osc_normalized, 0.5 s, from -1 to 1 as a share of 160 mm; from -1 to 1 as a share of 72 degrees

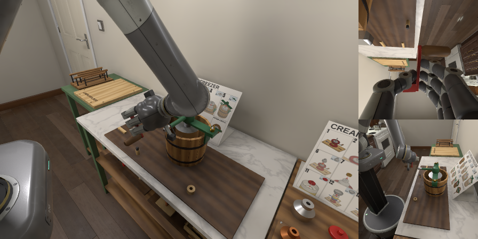R 424 195 269, -29 75 -60, -94 -34 3, 1, tips 0 -14 176, 30 11 178, 0 11 178, -30 10 178. Base. Camera 274 -313 627, 46 69 -56, 85 -53 4

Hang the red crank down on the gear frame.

[0.039, -0.366, -0.072, 0.296, 0.111, 0.011, 1.00, 0.000, 0.000, 0.000, 0.000, 0.000, 0.000, 0.000, 0.000, 0.000, 0.000, 0.000, 0.000, 0.000, 0.000, 0.000]
